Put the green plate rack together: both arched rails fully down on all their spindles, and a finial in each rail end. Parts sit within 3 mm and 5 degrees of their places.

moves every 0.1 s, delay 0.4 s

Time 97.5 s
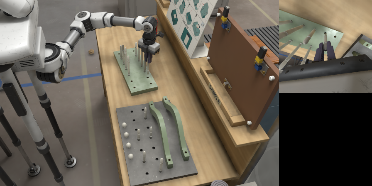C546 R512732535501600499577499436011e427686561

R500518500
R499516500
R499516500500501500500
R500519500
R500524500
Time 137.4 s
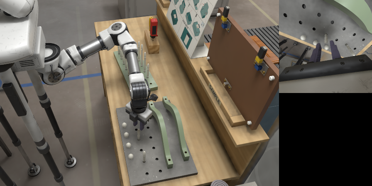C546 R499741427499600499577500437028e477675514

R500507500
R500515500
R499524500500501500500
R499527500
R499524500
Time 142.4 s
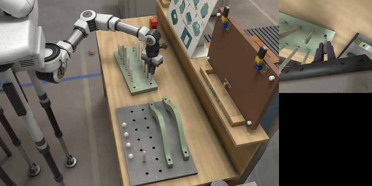C546 R516743522501600499577499436011e434683558

R500517500
R500518500
R500513500
R500508500
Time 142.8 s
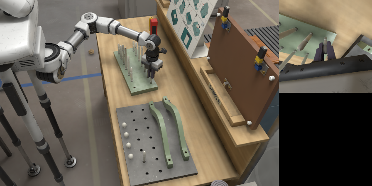C546 R516749522501600499577499436011e434686558

R500505500
R500502500
R500501500
hold
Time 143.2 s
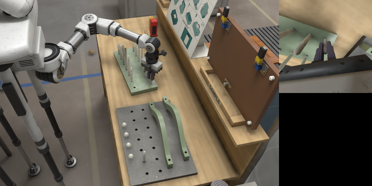C546 R516753522501600499577498436011e434688558

hold
R500501500500500500517
hold
hold
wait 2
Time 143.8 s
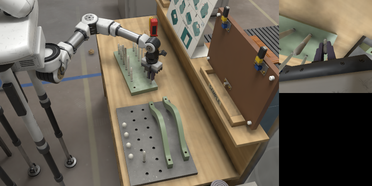C546 R516753522501600499577499436011e434688558

hold
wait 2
R500486500
R500472500
R500460496
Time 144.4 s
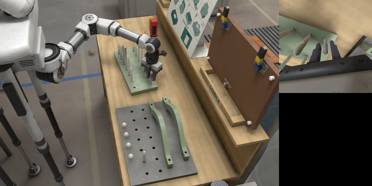C546 R516753522501600499577499436028e434688558

R500460490
R499466473
R496476456
R495485445
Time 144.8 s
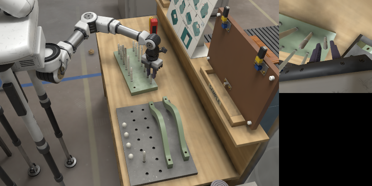C546 R516744522501600499577499436028e434683558

R495491441
R495495440
R494497440
R494498440
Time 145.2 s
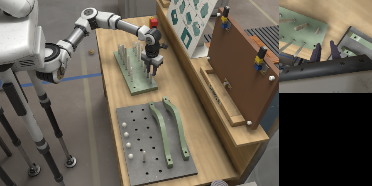C546 R515733509501600499577499436028e437678555

R494500440
R495501439
R494501440
R494502440
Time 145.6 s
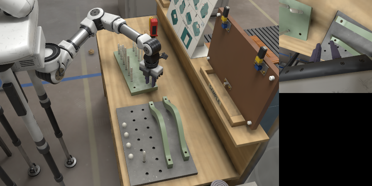C546 R513731485500600500577499436028e447675548

R494503440
R495503440
R494503440
R494503440
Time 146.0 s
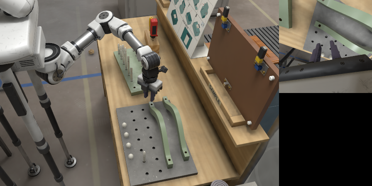C546 R511732458500600499577500436028e462672534

R494504440
R495505441
R494506441
R494508442
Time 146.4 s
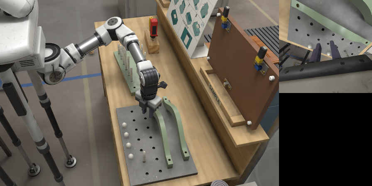C546 R508733434500600499577500436028e474672517

R494510445
R496514459
R497516475
R499511490
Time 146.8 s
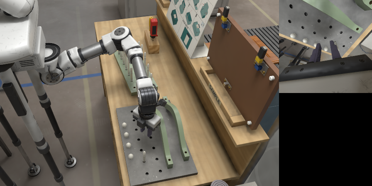C546 R506735410499600499577500436028e482673496

hold
hold
hold
R500507500
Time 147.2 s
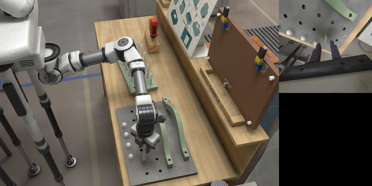C546 R505740398499600499577500436028e485676486

R500515500
R500524500
R500527500
R500524500
R500518500
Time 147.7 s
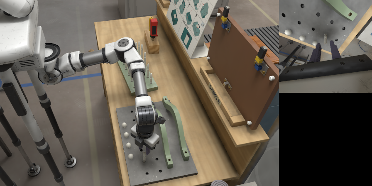C546 R505741398500600499577500436028e485677485

R500509500
R500504500
hold
R500500500500500500472
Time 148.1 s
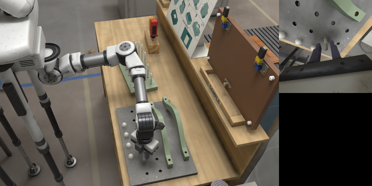C546 R505752398499600499577500436028e486682485

hold
hold
hold
hold
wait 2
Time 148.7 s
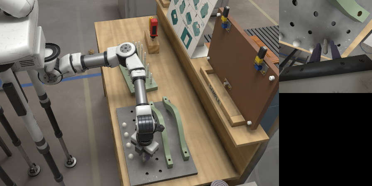C546 R505754398499600499577500436028e487683485

hold
R500488500
R500477503
R499472516
R498477532
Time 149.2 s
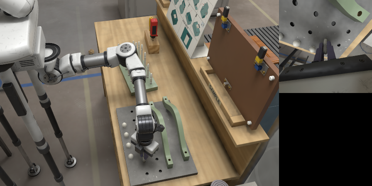C546 R505754398499600499577500436011e487683485

R496483546
R495487554
R494491557
R494494558
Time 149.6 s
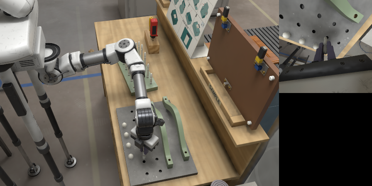C546 R505744404500600499577499436011e485677491

R494496558
R494496558
R494496558
R494496559
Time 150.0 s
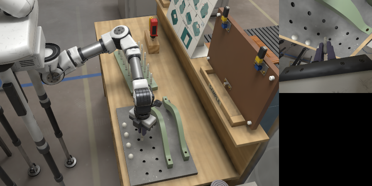C546 R502740426500600499577499436011e477674512

R494496559
R494497558
R494497558
R494497558
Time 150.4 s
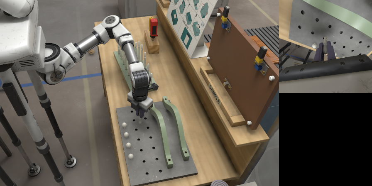C546 R500739447500600499577499436011e468673527

R494498559
R494498559
R494499558
R494500558
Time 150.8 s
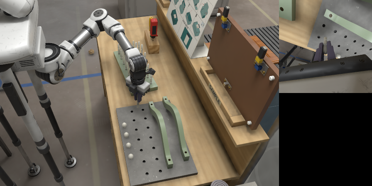C546 R497738470500600499577499436011e452673544

R494502557
R495504554
R496509540
R497513524
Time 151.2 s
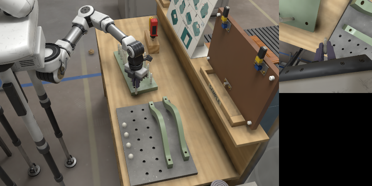C546 R495737494500600499577499436011e433675556

R499510510
hold
hold
hold
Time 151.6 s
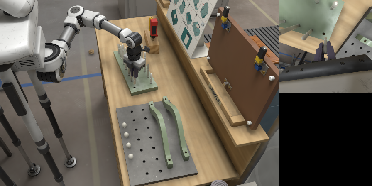C546 R493740513500600499577499436011e418679562

R500508499
R500516499
R500519499
R500517500
R500517500
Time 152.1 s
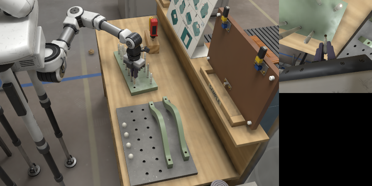C546 R493741514501600499577499436011e417680563

R500517500
R500517500
R500517500
R500513500
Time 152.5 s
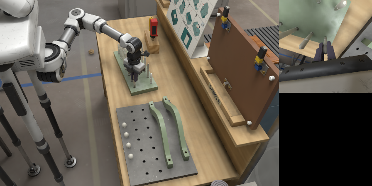C546 R493749514501600499577499436011e418683563

R500508500
R500505500
R500502500
R500501500
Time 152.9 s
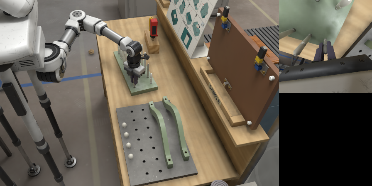C546 R493753514501600499577499436011e418686563

hold
hold
R500501500500500500517
hold
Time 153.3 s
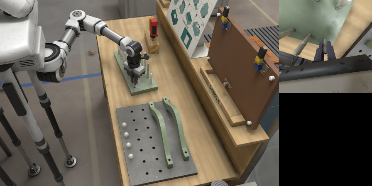C546 R493753514501600499577499436011e418685563

hold
hold
hold
hold
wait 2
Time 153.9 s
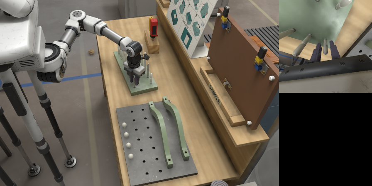C546 R493753514501600499577499436028e418686563

R500486500
R501472499
R503460497500499500500
R506457492500498500500
R516461480500494500500
R525469466500489500504
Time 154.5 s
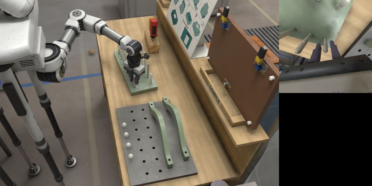C546 R493750514501600500577499436028e418685563

R531479456500484501500
R533485453500482500506
R534490452500480500500
R535492452500480500500
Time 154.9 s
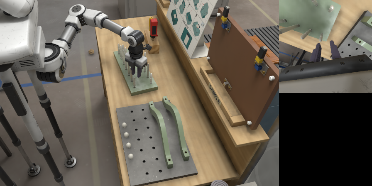C546 R497734508501600499580499440028e421676561

R535494452500480500500
R535495452500480499504
R534497452499480499500e543507463
R535498451499480499500e542512461
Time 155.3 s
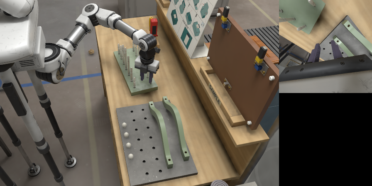C546 R512728487499600500594500466034e446669547

R535500452500480499500
R534500452500480499500
R533502453500483499500
R531505456500487499503
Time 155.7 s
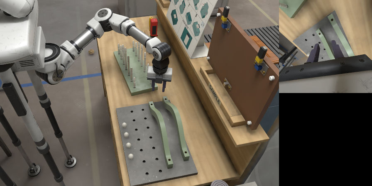C546 R524726470499600499599500490038e459668536

R524510468500493499500
R514514482
R506511494
hold
